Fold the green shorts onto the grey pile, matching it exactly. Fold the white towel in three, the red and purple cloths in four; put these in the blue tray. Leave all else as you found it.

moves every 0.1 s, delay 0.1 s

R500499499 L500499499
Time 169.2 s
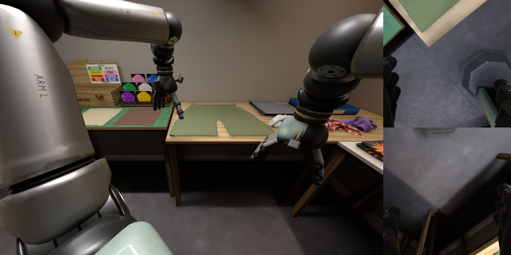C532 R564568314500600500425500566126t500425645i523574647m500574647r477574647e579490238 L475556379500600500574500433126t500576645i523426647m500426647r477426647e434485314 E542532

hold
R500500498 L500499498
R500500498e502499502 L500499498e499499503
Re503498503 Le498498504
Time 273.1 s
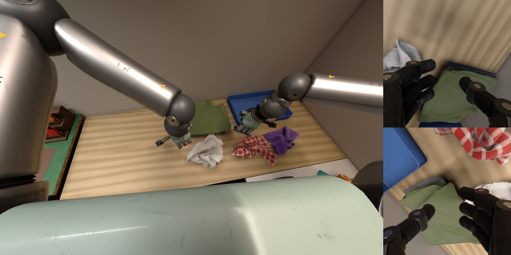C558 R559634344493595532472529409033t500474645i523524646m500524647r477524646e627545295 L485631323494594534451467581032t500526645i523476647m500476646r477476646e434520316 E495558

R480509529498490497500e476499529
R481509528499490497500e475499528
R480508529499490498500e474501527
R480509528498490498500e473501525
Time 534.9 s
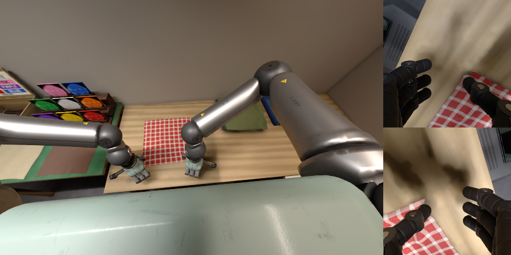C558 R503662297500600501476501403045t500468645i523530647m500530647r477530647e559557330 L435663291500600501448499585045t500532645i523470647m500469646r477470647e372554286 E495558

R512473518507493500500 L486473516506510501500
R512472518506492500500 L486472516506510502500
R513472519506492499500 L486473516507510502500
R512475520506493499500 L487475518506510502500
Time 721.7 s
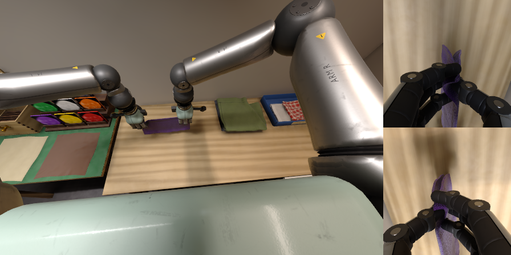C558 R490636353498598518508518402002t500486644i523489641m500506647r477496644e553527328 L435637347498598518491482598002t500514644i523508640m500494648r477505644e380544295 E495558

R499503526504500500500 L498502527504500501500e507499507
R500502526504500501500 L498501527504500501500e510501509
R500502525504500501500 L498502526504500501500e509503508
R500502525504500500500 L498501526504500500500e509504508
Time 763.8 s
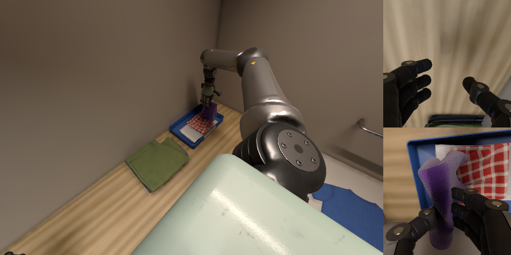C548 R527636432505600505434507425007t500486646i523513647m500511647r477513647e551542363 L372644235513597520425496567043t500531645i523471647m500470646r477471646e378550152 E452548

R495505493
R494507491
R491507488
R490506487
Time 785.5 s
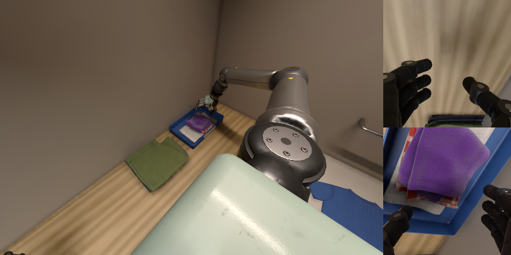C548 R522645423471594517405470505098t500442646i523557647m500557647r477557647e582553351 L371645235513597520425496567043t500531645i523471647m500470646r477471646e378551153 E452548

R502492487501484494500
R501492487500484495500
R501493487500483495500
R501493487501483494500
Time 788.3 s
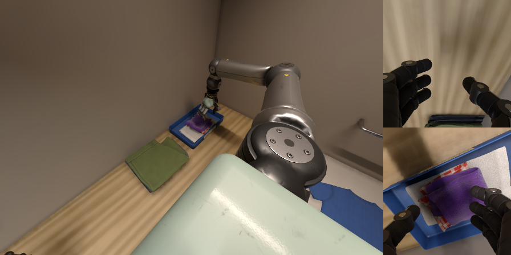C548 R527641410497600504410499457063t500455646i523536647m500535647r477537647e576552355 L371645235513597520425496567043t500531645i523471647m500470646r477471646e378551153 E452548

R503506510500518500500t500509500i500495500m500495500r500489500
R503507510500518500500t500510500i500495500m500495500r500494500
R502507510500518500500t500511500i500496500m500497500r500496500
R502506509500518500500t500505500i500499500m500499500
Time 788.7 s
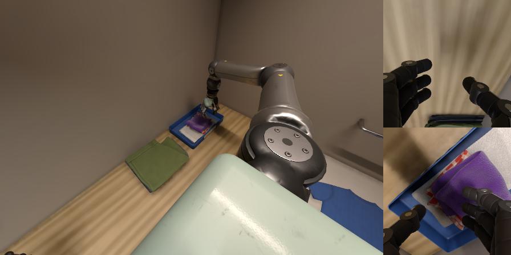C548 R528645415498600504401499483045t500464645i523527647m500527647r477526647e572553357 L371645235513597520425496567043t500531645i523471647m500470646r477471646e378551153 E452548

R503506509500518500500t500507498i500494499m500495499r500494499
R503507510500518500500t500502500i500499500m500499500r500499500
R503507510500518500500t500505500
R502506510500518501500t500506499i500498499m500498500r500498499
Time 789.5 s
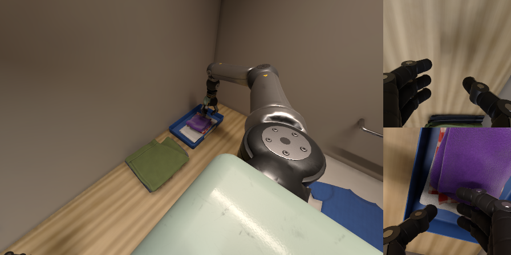C548 R530651424500600503407499537026t500478644i523522646m500522646r477521646e561556361 L372645235513597520425496566043t500531645i523471647m500470646r477471646e378551153 E452548

R503507509500518500500t500497501
R503506509500518500500
R503506509500518500500
R502506510500518500500
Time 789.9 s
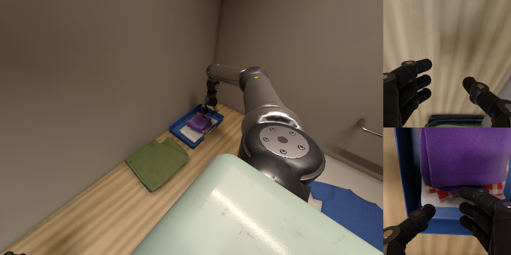C548 R531655429500600501421499561032t500474645i523524646m500524646r477524647e554559363 L372645235513597520425496566043t500531645i523471647m500470646r477471646e378551153 E452548

R503507510500518500500
R502507510500518500500
R503506508500516500500e460514502
R501502505500510500500e470508500
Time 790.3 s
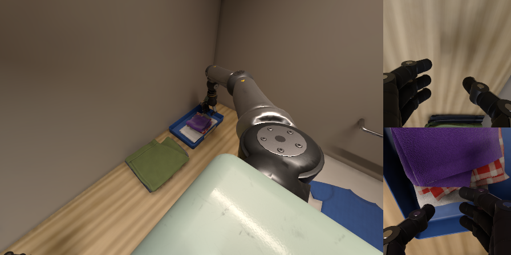C548 R532658434500600500440500580033t500474645i523524646m500524646r477524647e540564364 L372645235513597520425496566043t500531645i523471647m500470646r477471646e378551152 E452548

Re488502499
hold
hold
hold
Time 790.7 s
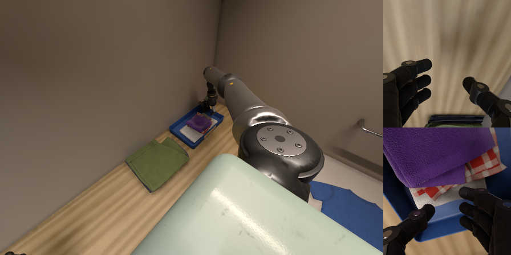C548 R532659435500600500445500584033t500474645i523524646m500524646r477524647e538564364 L372645235513597520425496567043t500531645i523471647m500470646r477471646e378551152 E452548

hold
R500499497
hold
hold
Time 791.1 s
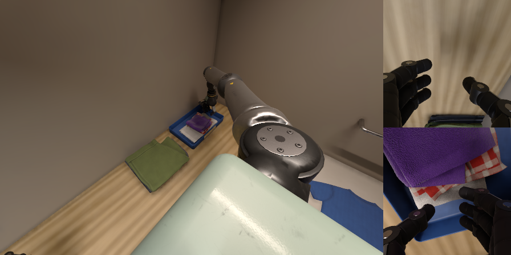C548 R532659435500600500445500583033t500474645i523524646m500524646r477524647e538564364 L372645235513597520425496567043t500531645i523471647m500470646r477471646e378551152 E452548

hold
R500502497
R500505496501500500500
R500506496503500500500
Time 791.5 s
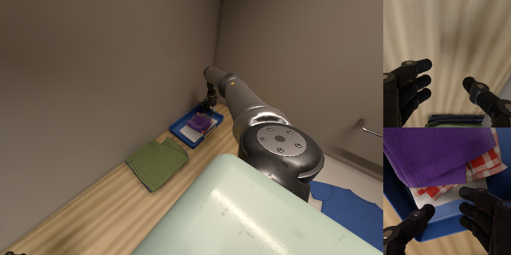C548 R532660434500600500445500583033t500474645i523524646m500524646r477524647e540565364 L372645235513597520425496567043t500531645i523471647m500470646r477471646e378551153 E452548

R500503497504500500500
R500502498503500500500e512503497
R500504498503500500500
R500505497502501499500
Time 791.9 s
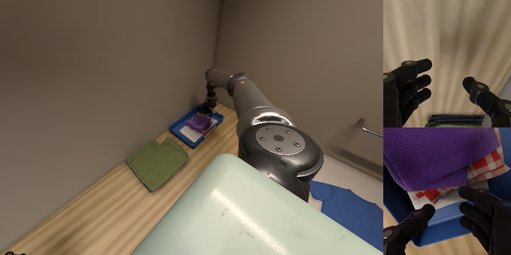C548 R531662434501600505445496583033t500474645i523524646m500524646r477524647e548565363 L371645235513597520425496566043t500531645i523471647m500470646r477471646e378551153 E452548

R499504498502501499500
R499505498503500500500
R500505498503500500500
R500504498503500500500
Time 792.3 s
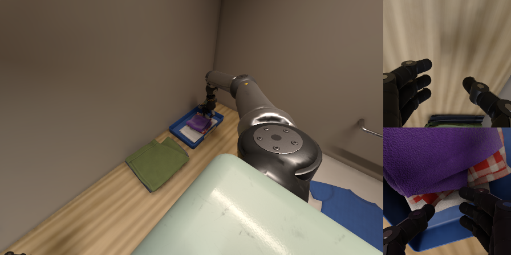C548 R532665434502600509446494584033t500474645i523524646m500524646r477524647e552565362 L372645235513597520425496567043t500531645i523471647m500470646r477471646e378551153 E452548

R499504497503500500500
R500505497503500500500
R500505498503500500500
R499504498
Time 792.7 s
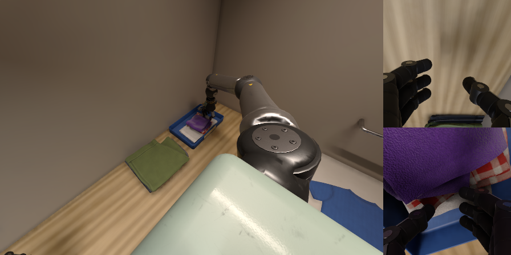C548 R531667433502599513446490583033t500474645i523524646m500524646r477524647e556566361 L372645235513597520425496566043t500531645i523471647m500470646r477471646e378551153 E452548

R500502498502500500500
R500500498501500500500
hold
hold
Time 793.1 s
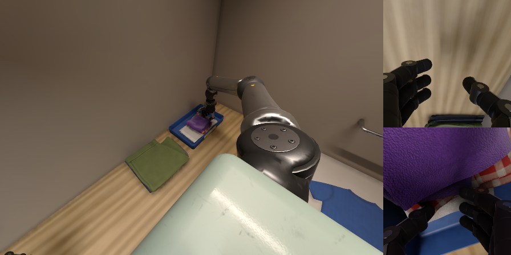C548 R531668433502599515446489583033t500474645i523524646m500524646r477524647e557566361 L372645235513597520425496567043t500531645i523471647m500470646r477471646e378551153 E452548

hold
hold
R500498500
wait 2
R501499499
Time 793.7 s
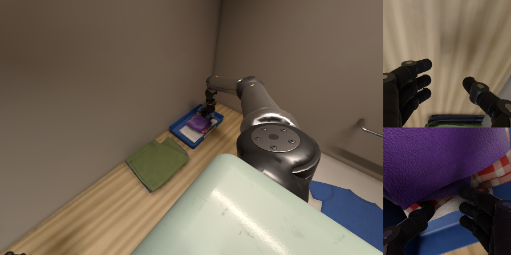C548 R531668434502599515446489583033t500474645i523524646m500524646r477524647e556566361 L372645235513597520425496567043t500531645i523471647m500470646r477471646e378551153 E452548

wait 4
R500500499
hold
R501500499
R501501499
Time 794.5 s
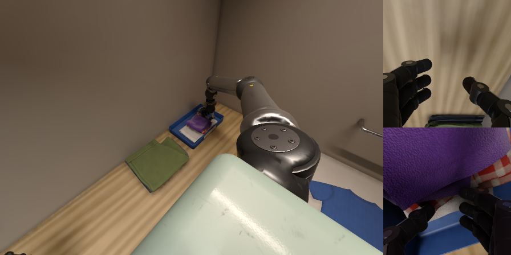C548 R531669434502599515446489583033t500474645i523524646m500524646r477524647e556566361 L372645235513597520425496567043t500531645i523471647m500470646r477471646e378551153 E452548

hold
R500500499
R500500499
hold
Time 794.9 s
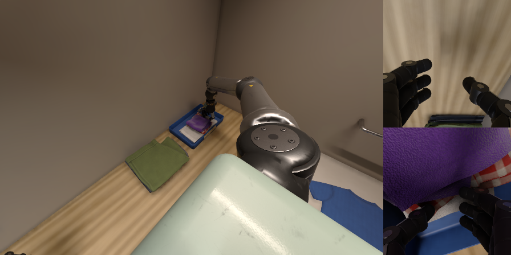C548 R531669434502599515446489583033t500474645i523524646m500524646r477524647e556567361 L372645235513597520425496566043t500531645i523471647m500470646r477471646e378551153 E452548

R500500499
R500501499
hold
R501500499
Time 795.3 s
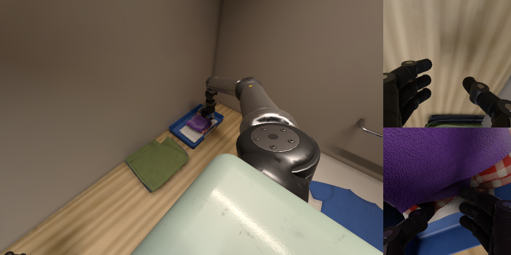C548 R531670434502599515446489583033t500474645i523524646m500524646r477524647e555567361 L372645235513597520425496566043t500531645i523471647m500470646r477471646e378551153 E452548

R501500499
hold
R500500499
hold
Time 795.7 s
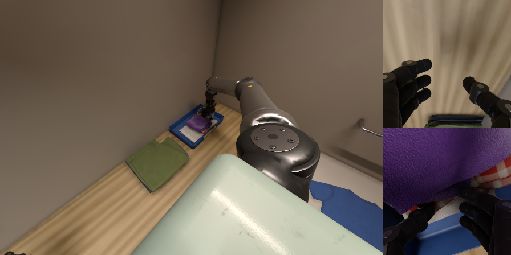C548 R531670434502599515446489583033t500474645i523524646m500524646r477524647e555567361 L372645235513597520425496567043t500531645i523471647m500470646r477471646e378551153 E452548

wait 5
R501500499
hold
R500500499
R500500499t500499500
hold
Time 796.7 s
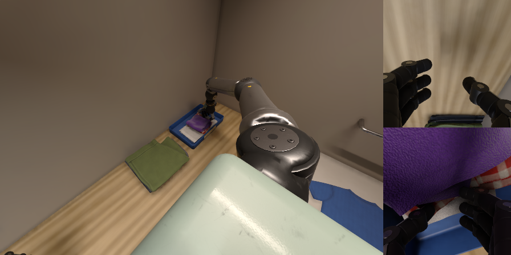C548 R531671434502599515446489583033t500474645i523524646m500524646r477524647e554568361 L372645235513597520425496567043t500531645i523471647m500470646r477471646e378551153 E452548

R500500499
R500500499
hold
R501500499
hold
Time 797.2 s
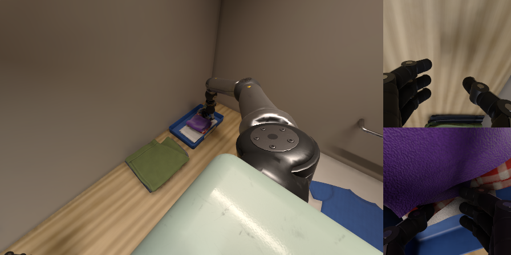C548 R531671434502599515446489583033t500473645i523524646m500524646r477524647e554568361 L372645235513597520425496567043t500531645i523471647m500470646r477471646e378551153 E452548

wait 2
R501500499501500501500
R501501498502500503500
R501502498503500504500t500501500
R501502498504500505500i500500501
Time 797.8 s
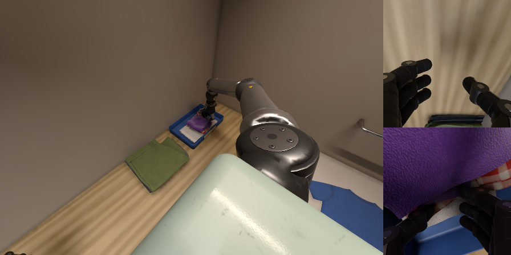C548 R531672434500599516446486583033t500473645i523524646m500524646r477524647e558567360 L372645235513597520425496567043t500531645i523471647m500470646r477471646e378551153 E452548

R501502498504500505500
R501501498504500506500
R500502498503500505500
R500502499
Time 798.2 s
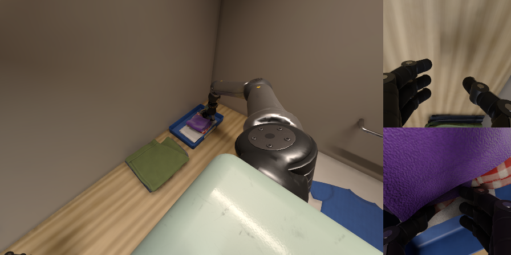C548 R531672434492597522447477582032t500474645i523525647m500524646r477524647e566566358 L371645235513597520425496566043t500531645i523471647m500470646r477471646e378551153 E452548

Rt500499501
Ri500500499
hold
R499501500t500495501i500503499m500503500r500503500
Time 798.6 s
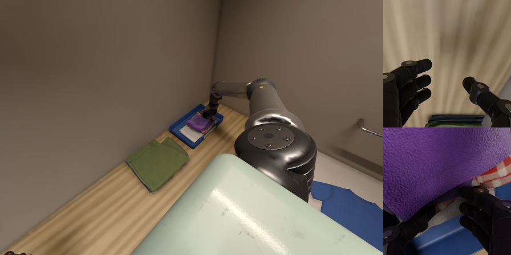C548 R532672434491597522448477582032t500475645i523525647m500524646r477524647e566566358 L371645235513597520425496567043t500531645i523471647m500470646r477471646e378551153 E452548

R498501500500498499500t500491501i500507500m500506500r500507500
R497501501500497498500t500486500i500512500m500509500r500510500
R497501501499496498500t500481500i500515500m500511500r500511500
R497501500499496497500t500482499i500514499
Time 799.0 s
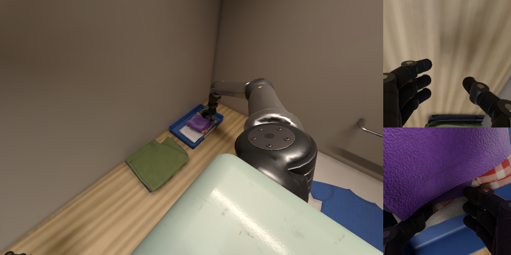C548 R530672435492597521444478580048t500467645i523535646m500532647r477533647e563567359 L371645235513597520425496567043t500531645i523471647m500470646r477471646e378551153 E452548

R498502500499496497500t500484500i500507500
R499501500500496498500t500487500i500499500
R499501500500496498500t500490500
R499502500499497497500t500500501i500499500m500499500r500499500
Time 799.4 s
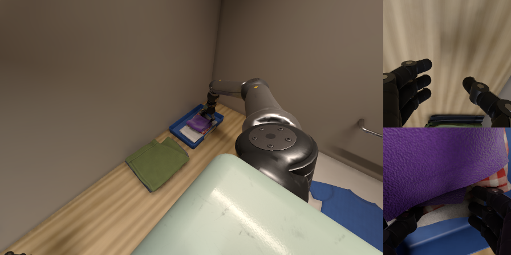C548 R529672435495598520439481577064t500456644i523539646m500537646r477537647e560567360 L372645235513597520425496566043t500531645i523471647m500470646r477471646e378551153 E452548

R498502501499497497500t500509500i500498500m500496500r500496500
R499501501500497498500t500516499i500496500m500493499r500493499
R499501500500498499500t500518498i500494500m500492499r500492499
Rt500513498
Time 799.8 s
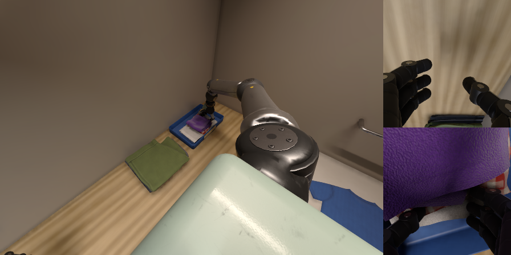C548 R529672436498598518436484575047t500466644i523537646m500531646r477531646e557568361 L371645235513597520425496566043t500531645i523471647m500470646r477471646e378551153 E452548

R500500500t500507499i500495500m500495500r500495500
Rt500503500i500495500
Rt500500501
hold
hold
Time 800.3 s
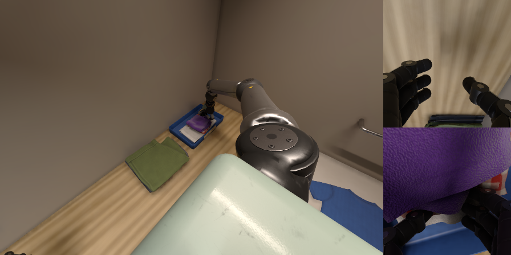C548 R529672436497598518435484575038t500471644i523532646m500527646r477527646e556568361 L372645235513597520425496567043t500531645i523471647m500470646r477471646e378551153 E452548

R500498499t500500501
R500495499t500499501m500501501r500501501
R500494499t500497501i500499500m500503501r500503501
R501493499m500504500r500504500
R500492499499502501500t500497500m500503500r500503500
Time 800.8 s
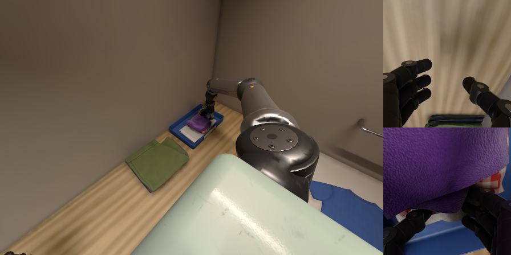C548 R529671436497598518435484575041t500470645i523531646m500528647r477528647e557567361 L371645235513597520425496567043t500531645i523471647m500470646r477471646e378551153 E452548

R499492499497503501500
R498492499496504501500t500499500
R498492498496504501500
R498492498496504501500
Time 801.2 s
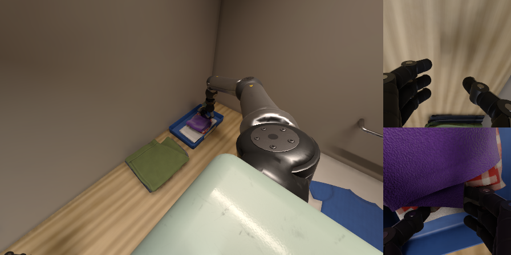C548 R528668436497599514439487578045t500468645i523531646m500530646r477530647e554566362 L372645235513597520425496566043t500531645i523471647m500470646r477471646e378551153 E452548

R499492498496504501500
R499492499495504501500
R499492498496503501500
R499494498498502500500
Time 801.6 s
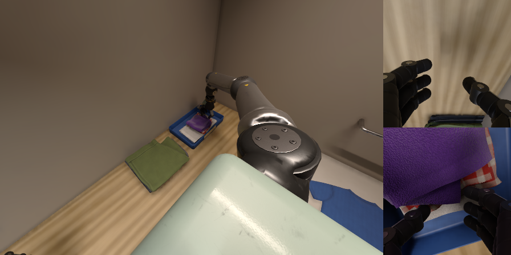C548 R527665435496600508444491582045t500468645i523531646m500530646r477530647e547566363 L371645235513597520425496567043t500531645i523471647m500470646r477471646e378551153 E452548

hold
hold
hold
hold
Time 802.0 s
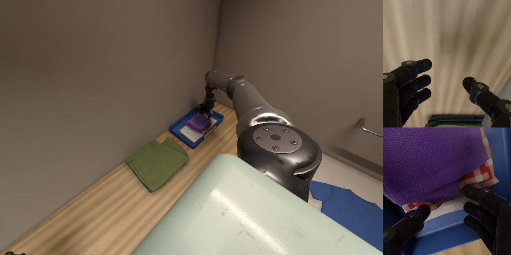C548 R527664435496600506445492583045t500468645i523531646m500530646r477530647e547566363 L372645235513597520425496566043t500531645i523471647m500470646r477471646e378551153 E452548

hold
hold
R500499498
hold
R500499498
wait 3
Re494505500
hold
Re493509499
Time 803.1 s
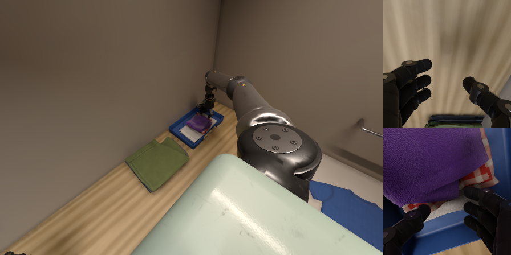C548 R527664435496600507445492583045t500468645i523531646m500530646r477530647e546568363 L372645235513597520425496566043t500531645i523471647m500470646r477471646e378551153 E452548

hold
Re493509499
hold
Re494507499
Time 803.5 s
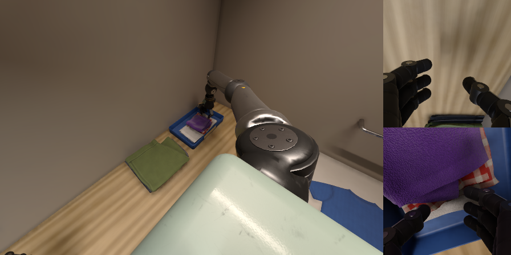C548 R527664435496600507445492583045t500468645i523531646m500530646r477530647e545571362 L372645235513597520425496567043t500531645i523471647m500470646r477471646e378551153 E452548

R500499498500500500500
R500500497e495506499
Re497506499
hold
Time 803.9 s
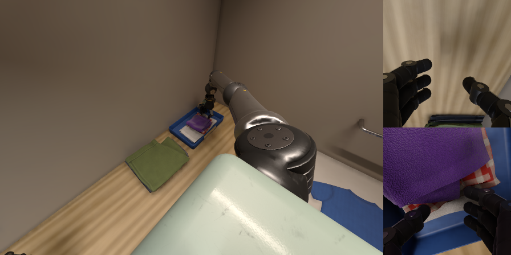C548 R527664435496600506445492583045t500468645i523531646m500530646r477530647e544573362 L372645235513597520425496567043t500531645i523471647m500470646r477471646e378551153 E452548

Re497505499
R500499497
Re501508498
Re500507498
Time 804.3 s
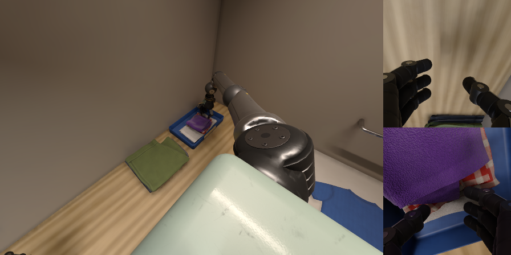C548 R527665435496600506445493583045t500468645i523531646m500530646r477530647e545575361 L372645235513597520425496566043t500531645i523471647m500470646r477471646e378551153 E452548

Re499510497
Re500510497
R499498499e500510497
Re500512496
